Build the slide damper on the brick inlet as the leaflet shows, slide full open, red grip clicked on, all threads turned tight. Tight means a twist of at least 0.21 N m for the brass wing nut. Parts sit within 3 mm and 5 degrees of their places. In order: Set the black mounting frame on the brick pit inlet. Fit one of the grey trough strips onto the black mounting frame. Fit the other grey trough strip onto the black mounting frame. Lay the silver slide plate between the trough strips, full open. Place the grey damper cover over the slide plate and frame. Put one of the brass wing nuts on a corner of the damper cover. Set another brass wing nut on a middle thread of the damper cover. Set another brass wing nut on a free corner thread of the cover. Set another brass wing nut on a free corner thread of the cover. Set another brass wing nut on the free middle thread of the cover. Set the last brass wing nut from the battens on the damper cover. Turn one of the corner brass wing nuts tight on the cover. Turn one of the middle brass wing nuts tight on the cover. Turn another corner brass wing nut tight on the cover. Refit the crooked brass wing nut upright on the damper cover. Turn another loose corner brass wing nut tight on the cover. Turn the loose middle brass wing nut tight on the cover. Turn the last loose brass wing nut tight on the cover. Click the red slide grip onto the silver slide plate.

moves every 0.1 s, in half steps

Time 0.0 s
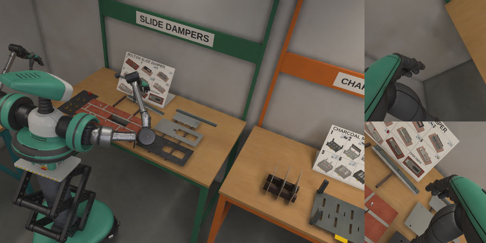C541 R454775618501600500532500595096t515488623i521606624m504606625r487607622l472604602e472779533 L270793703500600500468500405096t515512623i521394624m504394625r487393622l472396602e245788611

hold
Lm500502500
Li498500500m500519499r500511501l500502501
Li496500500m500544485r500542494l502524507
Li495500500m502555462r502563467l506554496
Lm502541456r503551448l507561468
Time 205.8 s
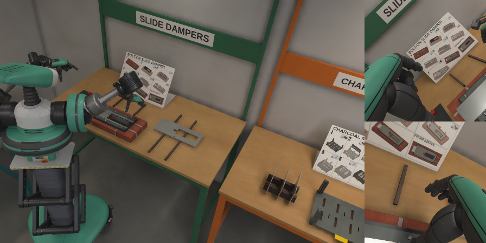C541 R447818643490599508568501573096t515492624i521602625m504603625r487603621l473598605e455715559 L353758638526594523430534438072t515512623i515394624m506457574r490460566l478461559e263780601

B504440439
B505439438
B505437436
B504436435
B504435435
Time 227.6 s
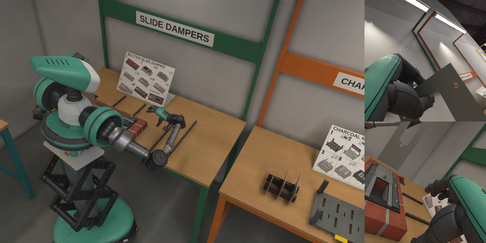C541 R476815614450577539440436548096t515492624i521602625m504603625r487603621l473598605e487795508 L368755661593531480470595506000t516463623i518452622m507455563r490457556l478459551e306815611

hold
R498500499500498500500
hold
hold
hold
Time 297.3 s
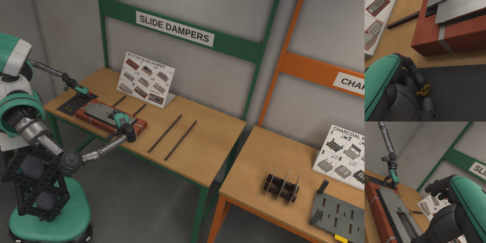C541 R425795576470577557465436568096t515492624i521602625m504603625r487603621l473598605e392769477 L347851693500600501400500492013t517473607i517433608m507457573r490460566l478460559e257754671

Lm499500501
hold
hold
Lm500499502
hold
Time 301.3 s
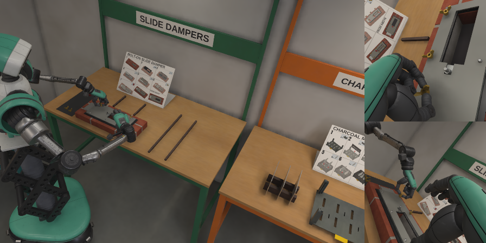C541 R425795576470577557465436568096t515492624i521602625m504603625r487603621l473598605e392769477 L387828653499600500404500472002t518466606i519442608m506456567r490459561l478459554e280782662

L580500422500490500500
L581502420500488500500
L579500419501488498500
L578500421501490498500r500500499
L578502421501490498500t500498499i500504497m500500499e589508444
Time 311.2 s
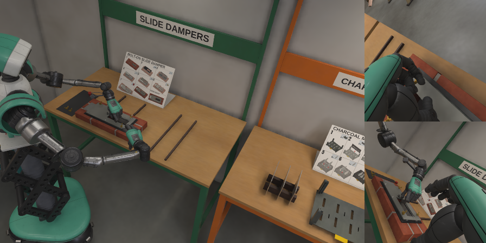C541 R447792542470577557465436568096t515492624i521602625m504603625r487603621l473598605e395762475 L411828621501600501440500580011t517472606i517434608m506457574r490459566l479461560e319781653

L399498554499510502500
L399498554499512502500
L399498554499512502500
L399498554497510501500
L396498555497510501500
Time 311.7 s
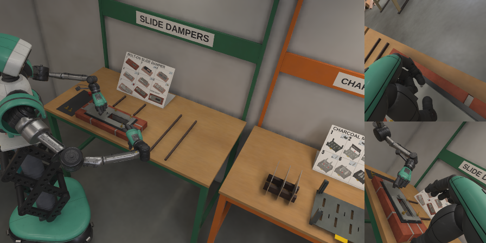C541 R447792542470577557465436568096t515492624i521602625m504603625r487603621l473598605e395762475 L384827635501600500448500585011t517472606i517434608m506457574r490459566l479461560e294778665

L396498555499512502500
L399498554499512502500
L401500553499510502500
L401502553500510500500
L401502555500510500500e428418519
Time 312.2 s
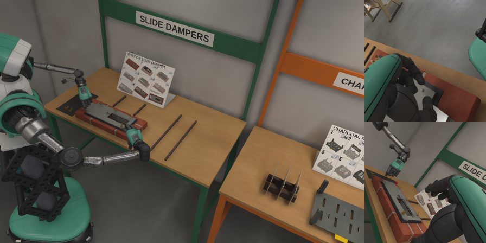C541 R447792542470577557465436568096t515492624i521602625m504603625r487603621l473598605e395762475 L358827649501600500456500590011t517472606i517434608m506457574r490459566l479461560e270765671

L401500555499510502500
L401500555499510502500
L399504552499510502500
L401504553499512502500
L406510550500510500500
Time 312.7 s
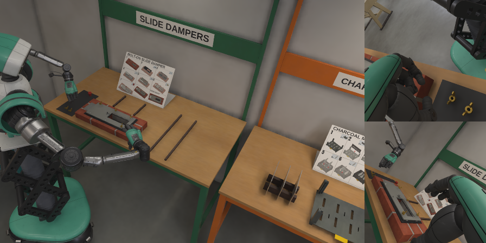C541 R447792542470577557465436568096t515492624i521602625m504603625r487603621l473598605e395762476 L331828663500600500466500594011t517472606i517434608m506457574r490459566l479461560e258737675

L427538538500508500500
L451566525
L475568510499504502500
L490550505
L500524500
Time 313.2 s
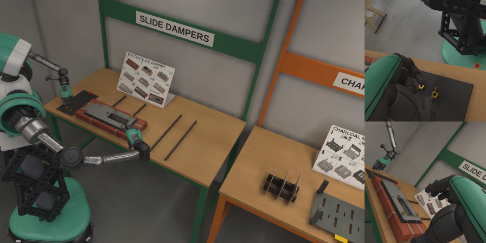C541 R447792542470577557465436568096t515492624i521602625m504603625r487603621l473598605e395762476 L322842668500600500469500595011t517472606i517434608m506457574r490459566l479461560e257740674

L501508498
hold
hold
L503510499
L503524499
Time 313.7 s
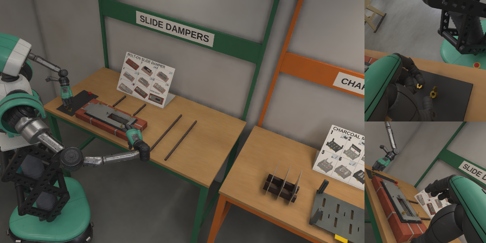C541 R447791542470577557465436568096t515492624i521602625m504603625r487603621l473598605e395762476 L322844667500600500469500595011t517472606i517434608m506457574r490459566l479461560e257742674

L502534501
L500536500
L500530500
L500520500
L500510500
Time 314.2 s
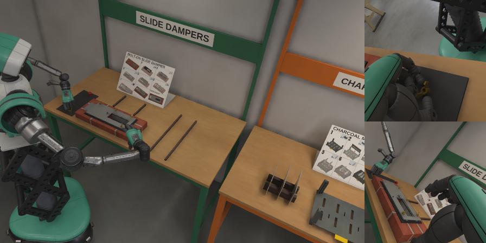C541 R447792542470577557465436568096t515492624i521602625m504603625r487603621l473598605e395762476 L322851667500600500469500595011t517472606i517434608m506457574r490459566l479461560e258750672

hold
hold
hold
hold
hold
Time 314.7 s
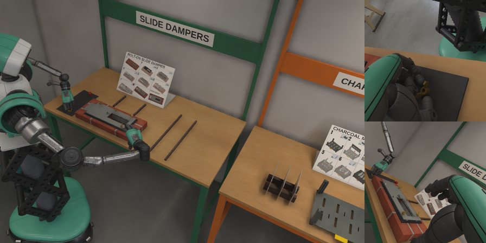C541 R447792542470577557465436568096t515492624i521602625m504603625r487603621l473598605e395762476 L323851667500600500469500595011t517472606i518434608m506457574r490459566l479461560e258751672

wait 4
L500502500t500499500i500502500
Lt500496500i500505500
Lt500496500
Lt500496500i500505500
Li500505500
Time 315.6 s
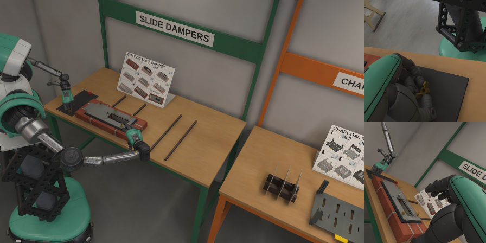C541 R447792542470577557465436568096t515492624i521602625m504603625r487603621l473598605e395762476 L323851667500600500469500595005t517468606i518439607m506457574r490459566l479461560e258751672

Lt500498500
Lt500498500i500504500
Lt500501499i500501499r500500499
Lt501498498i501503498m500500498r500500497l500500498
Lt501496497i501504497m500500497l501500497
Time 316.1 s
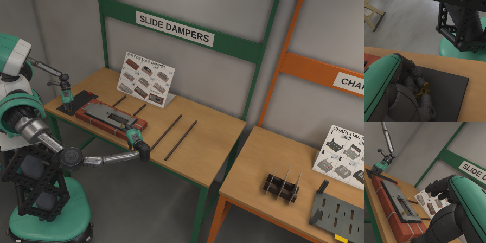C541 R447792542470577557465436568096t515492624i521602625m504603625r487603621l473598605e395762476 L323851667500600500469500595003t517467606i518442607m506457574r490459566l479461560e258751672

Lt501496498i501503499m500500497r500500497
Lt500496499i500505499m500500497r500500497l501499497
Lm500500497
Lt500496498m500500497r500500497l500500498
L500502500t500495498i501505498m500500497r500500497l500500498
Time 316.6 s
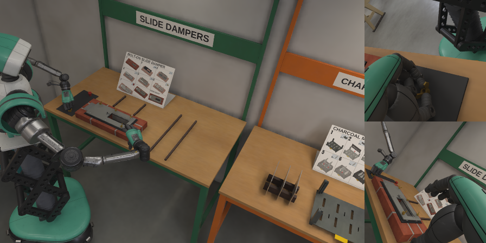C541 R447791542470577557465436568096t515492624i521602625m504603625r487603621l473598605e395762476 L323851667500600500469500595002t518466606i518443607m507457569r491459561l479460555e258751672

hold
Lm500500497r499499497l500499498
hold
Lm500500497l500499498
L500500500
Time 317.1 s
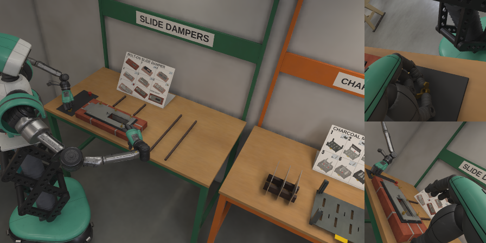C541 R447792542470577557465436568096t515492624i521602625m504603625r487603621l473598605e395762476 L323851667500600500469500595002t518466606i519443607m507457565r490459557l479459552e258751672

L500494500m500499498r500499499l500499499
L500490500
L500484500
L500478500
L500460500
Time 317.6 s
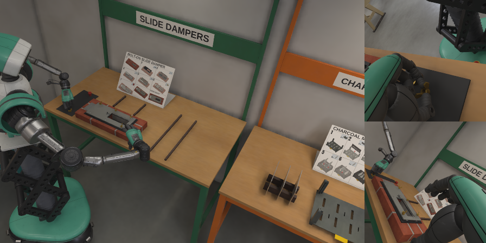C541 R447792542470577557465436568096t515492624i521602625m504603625r487603621l473598605e395762476 L323848667500600500469500595002t517466606i519443608m507456563r490458556l478458551e257748673

L500438500500498500500
L508418496500492500500
L518410491500486500500
L531436483498476499500
L544472477498466499500
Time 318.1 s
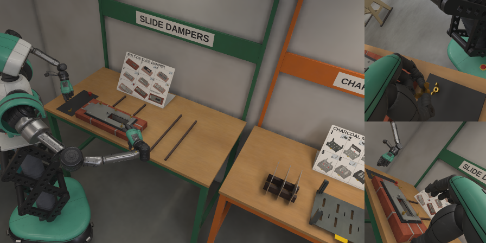C541 R447791542470577557465436568096t515492624i521602625m504603625r487603621l473598605e395762476 L325830666500600501462499592002t517466606i519443608m507456563r490458556l478458551e258728674

L548494476498462499500
L548498476500462500500
L549498475500462500500
L550496473501460498500
L549496475501460498500
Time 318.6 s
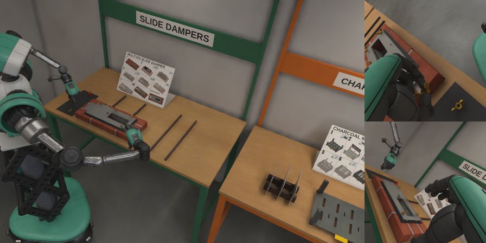C541 R447792542470577557465436568096t515492624i521602625m504603625r487603621l473598605e395762476 L339828659500600500430500571002t517466606i519443608m507456563r490458556l478458551e258730675

L549498475500462500500
L549498475500462500500
L549498475500462500500
L550498473500460500500
L550498473500460500500
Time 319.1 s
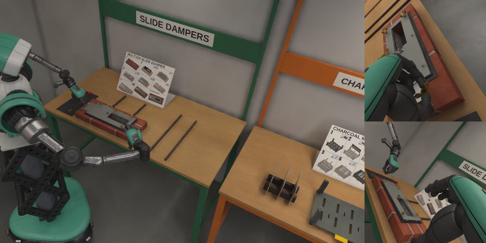C541 R447792542470577557465436568096t515492624i521602625m504603625r487603621l473598605e395762476 L351828653499600500411499546002t517466606i519443608m507456563r490458556l478458551e257742674

L549498475501460498500
L548498476501460498500
L548500476500460500500
L550500477502460501500
L551500475502462501500
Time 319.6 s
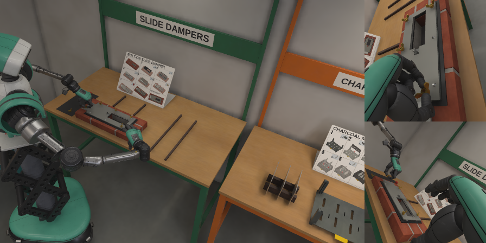C541 R447791542470577557465436568096t515492624i521602625m504603625r487603621l473598605e395762476 L365828646499600499400500508002t517466606i519443608m507456563r490458556l478458551e260765668

L549498475503462499500
L549500475503462499500
L549500475500460500500
L549502475500460500500
L549502475502462501500
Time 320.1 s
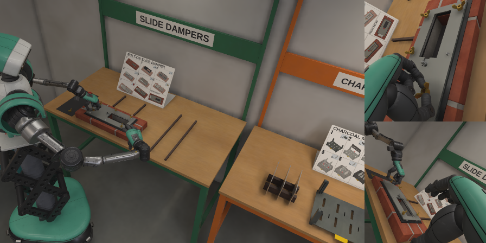C541 R447792542470577557465436568096t515492624i521602625m504603625r487603621l473598605e395762476 L378828639500600499404499472002t517466606i519443608m507456563r490458556l478458551e273787656

L549500475502462501500
L549500475503462499500
L549502475503462499500
L547502474500462500500
L547504474500462500500
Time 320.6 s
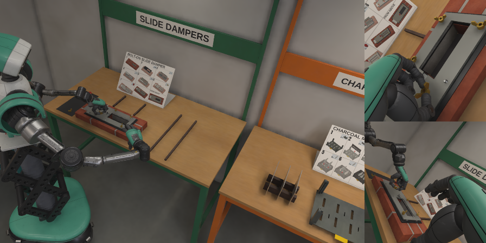C541 R447792542470577557465436568096t515492624i521602625m504603625r487603621l473598605e395762476 L390828633500600500418500443002t517466606i519443608m507456563r490458556l478458551e291798642

L544508477500466500500
L531520483502478501500
L513528492502488501500
L503522499
Lt501496499i501506497m500499500r500499499
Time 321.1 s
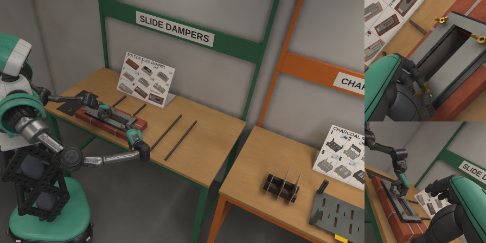C541 R447792542470577557465436568096t515492624i521602625m504603625r487603621l473598605e395762476 L398833629499600500432500427002t517466606i519443608m507456563r490458556l478458551e300800634

hold
L500500500
hold
L498504499
L496506499
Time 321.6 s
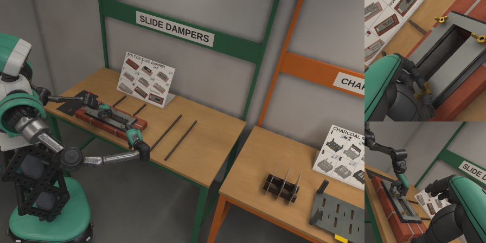C541 R447792542470577557465436568096t515492624i521602625m504603625r487603621l473598605e395762476 L398834629500600500432500427003t518467607i518443608m507455563r490457556l478458551e300800634

L496508499
L496508499
hold
hold
L500500500
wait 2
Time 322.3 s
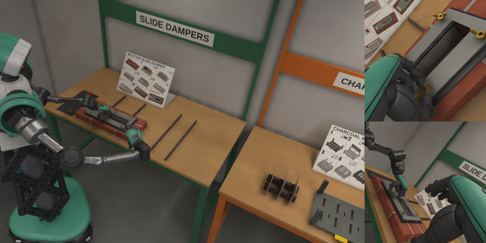C541 R447792542470577557465436568096t515492624i521602625m504603625r487603621l473598605e395762476 L398835629500600500432500427003t518467607i519443608m507455563r490457556l478458551e299801634

L500502500
hold
L498504499
hold
L499504502
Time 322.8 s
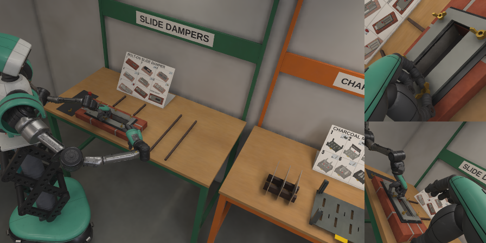C541 R447792542470577557465436568096t515492624i521602625m504603625r487603621l473598605e395762476 L398836629500600500432500427003t518467607i519443608m507455563r490457556l478458551e299801634

hold
L500502500
hold
hold
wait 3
L497502501
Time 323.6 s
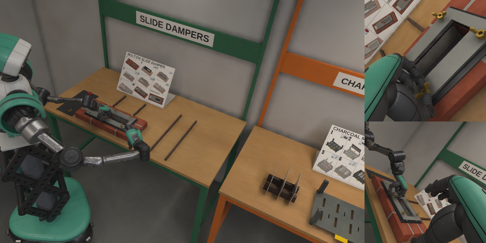C541 R447792542470577557465436568096t515492624i521602625m504603625r487603621l473598605e395762476 L398836629500600500432500427003t518467607i519443607m507455563r490457556l478458551e299801634

hold
hold
L498502499
L501502498
hold
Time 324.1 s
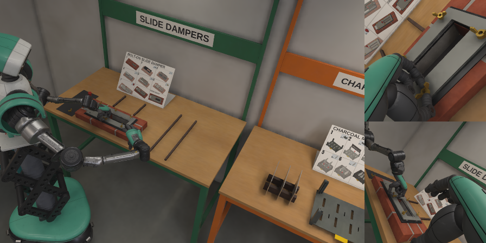C541 R447792542470577557465436568096t515492624i521602625m504603625r487603621l473598605e395762476 L398836629500600500432500427003t518467607i519443607m507455563r490457556l478458551e299801634

L502502501
hold
hold
L500502500
hold
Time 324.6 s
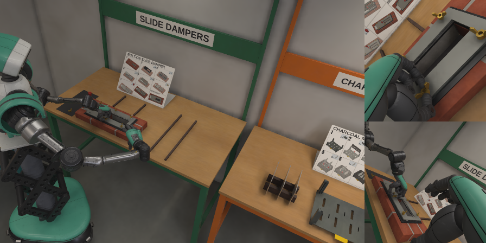C541 R447791542470577557465436568096t515492624i521602625m504603625r487603621l473598605e395762476 L398836629500600500432500427003t518467607i519443607m507455563r490457556l478458551e299801634

hold
L500502500500508500500
L500502500500522500500
L500502500498534499500
L499502502498540499500
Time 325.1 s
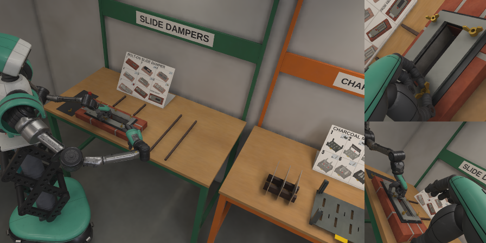C541 R447792542470577557465436568096t515492624i521602625m504603625r487603621l473598605e395762476 L398836629500600500423500437003t518467607i519443607m507455563r490457556l478458551e297800637

L499502502500540500500
L500502500500540500500
L500500500500540500500
L500502500498540499500
L500502500498540499500
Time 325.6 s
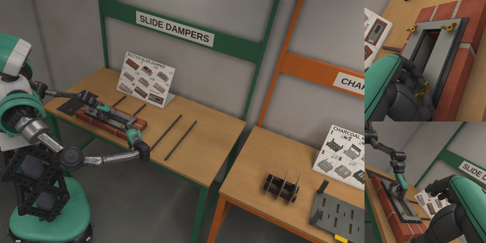C541 R447792542470577557465436568096t515492624i521602625m504603625r487603621l473598605e395762476 L398836629500600500405500469003t518467607i519443607m507455563r490457556l478458551e293796645

L500500500500540500500
L499500502500534500500
hold
hold
hold
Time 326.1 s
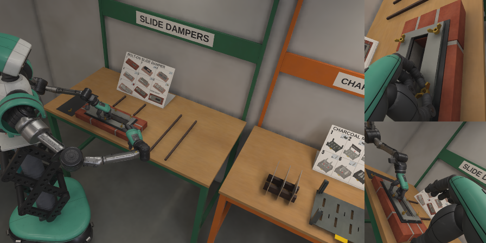C541 R447792542470577557465436568096t515492624i521602625m504603625r487603621l473598605e395762476 L398836629500600500400500491003t518467607i519443608m507455563r490457556l478458551e292793650

L498498499
L499496497
hold
L500498500
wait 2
L500502500
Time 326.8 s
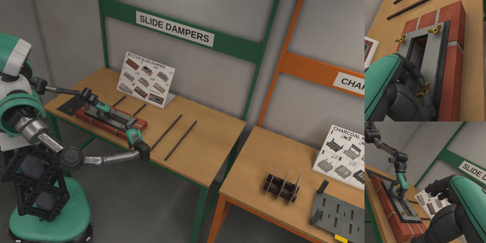C541 R447792542470577557465436568096t515492624i521602625m504603625r487603621l473598605e395762476 L398836629500600500400500491003t518467607i518443608m507455563r490457556l478458551e292793650

L500504500
L500506500
hold
hold
hold
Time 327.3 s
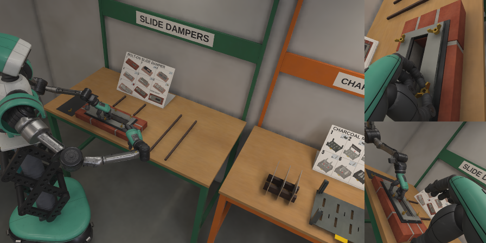C541 R447791542470577557465436568096t515492624i521602625m504603625r487603621l473598605e395762476 L398836629500600500400500491003t518467607i519443607m507455563r490457556l478458551e292793650

L500502500500510500500
L500502500500526500500
L500502500500536500500
L500502500500540500500t499495498i501505498
L499502502498540499500
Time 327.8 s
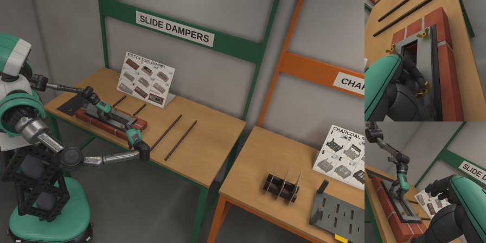C541 R447792542470577557465436568096t515492624i521602625m504603625r487603621l473598605e395762476 L398836629500600500401500517002t518466606i519443608m507455563r490457556l478458551e292789654

L498502499498542499500
L498502499500540500500t501495497i501505497
L500500500500540500500
L499498502498532499500t501496498
L499498502498516499500t500497499i500504498
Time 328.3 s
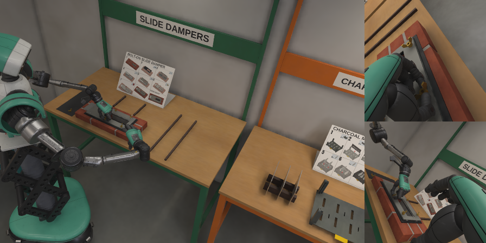C541 R447792542470577557465436568096t515492624i521602625m504603625r487603621l473598605e395762476 L398837629500600500412500548002t518466606i519443608m507455563r490457556l478458551e295785658

Lt500499500i501503499r500500501
Li501502499m500501502r500500502l501501501
Lm500501503r500501503l501501502
L500500500500508500500m500501503l501501502
L500500500500524500500i500503498
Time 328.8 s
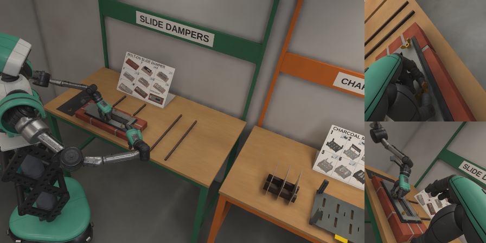C541 R447791542470577557465436568096t515492624i521602625m504603625r487603621l473598605e395762476 L398837629500600500415500552002t518466606i519442608m507456566r490458559l479459553e296785659

L500500500500536500500m500500501l500500501
L500500500500538500500
L498498499500540500500
L498498499500540500500t499498499
L499498502500530500500
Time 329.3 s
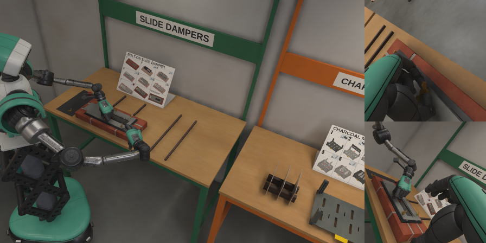C541 R447792542470577557465436568096t515492624i521602625m504603625r487603621l473598605e395762476 L398837628500600500438500578002t518466607i518442608m507456566r490458559l478459554e302783659

L499498502500514500500i501504498
L499496502500504500500t499497498m500500499r500500499l500500499
L499494502i501505498m500500498
Lt499496498i501506497r500499498l500499498
Lm500499498
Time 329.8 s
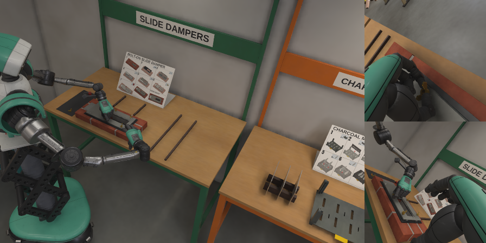C541 R447792542470577557465436568096t515492624i521602625m504603625r487603621l473598605e395762476 L398837629500600500441500581002t518466606i519442609m507456564r490457557l478458552e303782659

Lt499495498i501507496m500499498r500499498
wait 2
L500500500
Li502507495
Ll500500499
hold
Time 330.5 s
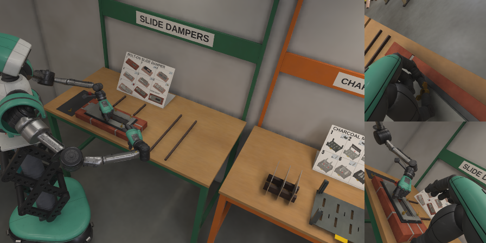C541 R447792542470577557465436568096t515492624i521602625m504603625r487603621l473598605e395762476 L398837629500600500441500581003t518466606i519442608m507455563r490457556l478458551e303782659

Lt500497499i500504498
L498496499t500499500i500501500l500500501
Lt500501500i499499500
Lt500502500i500498500
L500498500t500503500i500498499
Lt500503500i500497500
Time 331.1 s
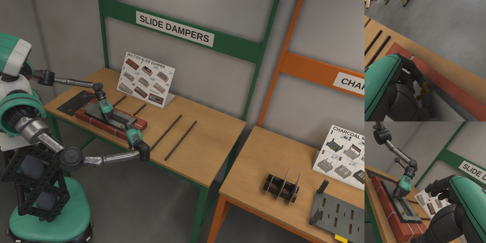C541 R447792542470577557465436568096t515492624i521602625m504603625r487603621l473598605e395762476 L398836629500600500441500581005t517468606i518440608m507455563r490457556l478458552e303782659

Lt500507501i499492500m500501503r500501502l501501502
Lt500504500i499493500m500501506r500501504
Li499496499r500503505l501502505
Lm500500506r500502506l500501504
Lm500500505l500500503
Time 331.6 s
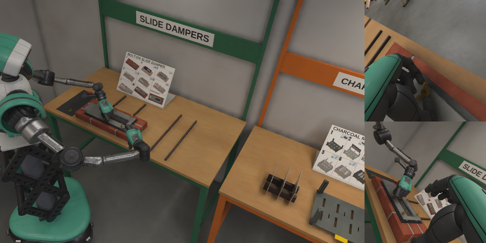C541 R447792542470577557465436568096t515492624i521602625m504603625r487603621l473598605e395762476 L398836629500600500441500581013t517473607i517433608m507456569r490460562l478460556e303782659

L500498500m500500505r500499503l500500502
Lr500500502
Lr500500502l500500501
Ll501500501
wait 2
L500486500l500501501
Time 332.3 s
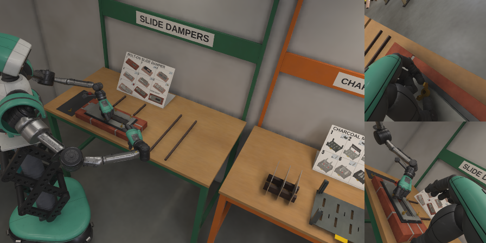C541 R447792542470577557465436568096t515492624i521602625m504603625r487603621l473598605e395762476 L398836629500600500441500581013t518473606i517433608m507456574r490460566l479460559e303782659

L497470501
L485462507500498500500
L469466517500496500500
L441476530500492500500
L418488541499490502500
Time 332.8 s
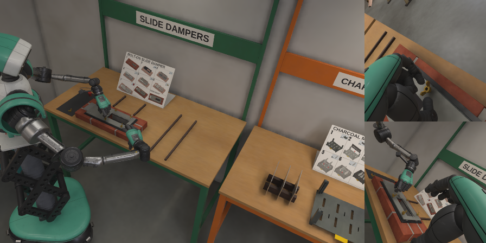C541 R447792542470577557465436568096t515492624i521602625m504603625r487603621l473598605e395762476 L391828632500600500438500579013t518473606i517433608m507456574r490460566l479461559e296779664

L405494548499488502500
L403496549500486500500
L403496549500486500500
L403496549499488502500
L405498550499488502500
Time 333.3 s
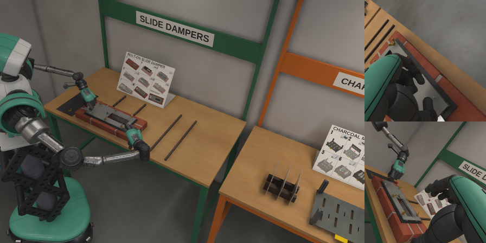C541 R447791542470577557465436568096t515492624i521602625m504603625r487603621l473598605e395762476 L365827645500600500429500571013t518473606i517433608m507456574r490460566l479461560e269764671

L405500548500488500500
L405502548500488500500
L405502548499488502500
L407506548499488502500e496360501
L412516548500488500500
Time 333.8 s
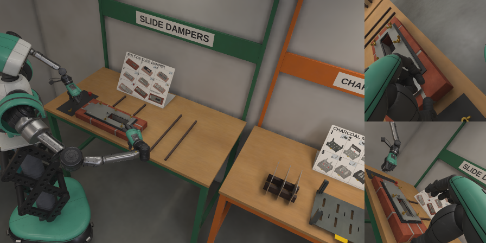C541 R447791542470577557465436568096t515492624i521602625m504603625r487603621l473598605e395762476 L340828657500600500422500563013t518473606i517433608m507456574r490460566l479461560e258728674

L434544538500490500500
L461570522499494502500
L482566509
L492546504
L500522500
